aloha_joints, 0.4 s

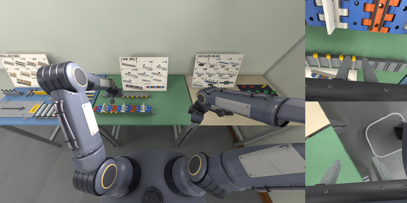R joints 25 5 30 127 -28 54 -46, 321 -233 191, 0 0 -100, -93 37 0, 67. L joints -7 42 -21 94 -7 24 -4, 575 270 96, 33 0 -94, 0 100 0, 26. Torso joints 584. Base. Head 0 53. Camera 47 0 740, 60 0 -80, 0 -100 0
[-0.127, 0.726, -0.368, 1.639, -0.121, 0.422, -0.062, 0.23, 0.444, 0.086, 0.529, 2.213, -0.495, 0.949, -0.798, 0.61, 0.584, 0.000, 0.000, 0.000, 0.000, 0.925]

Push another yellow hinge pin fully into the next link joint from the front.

[-0.059, 0.905, -0.319, 1.424, -0.098, 0.445, -0.079, 0.23, 0.445, 0.084, 0.529, 2.215, -0.493, 0.949, -0.799, 0.61, 0.585, 0.000, 0.000, 0.000, 0.003, 0.923]
